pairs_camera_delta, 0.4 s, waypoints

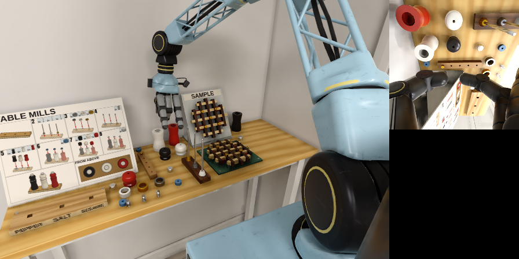R -128 -48 907, -11 93 35, 42 37 -83, 18, tips 0 -22 158, 30 119 162, 0 19 160, -30 124 157. Base. Camera 547, -1 -90 -44

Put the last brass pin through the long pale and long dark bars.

position x=-78 y=+54 z=+20 rotation rx=+0.0 ry=-0.5 rz=+0.3 grip=+1 thumb thumb_x=+0 thumb_y=+0 thumb_z=+0 index index_x=+0 index_y=+6 index_z=-6 middle middle_x=+0 middle_y=+0 middle_z=+0 ring ring_x=+0 ring_y=+0 ring_z=+0 | base forward=+0 left=+0 turn_left=+0.0
